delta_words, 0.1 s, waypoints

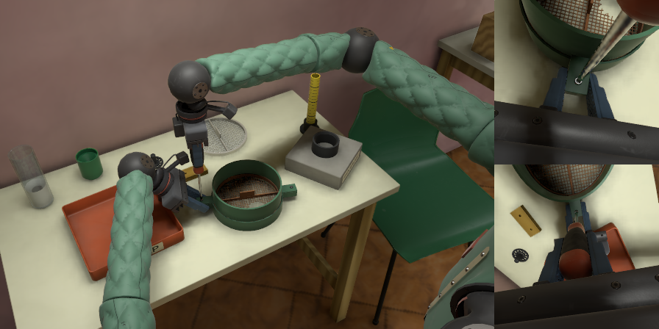R -126 744 825, -1 100 0, 23 0 -97, 28. L -124 912 826, 69 71 13, 19 0 -98, 26. Camera 940, 0 68 73, 100 1 0

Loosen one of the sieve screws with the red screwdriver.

R up 5 away 1 cw 22 close 28 L left 1 up 1 tipright 1 close 26
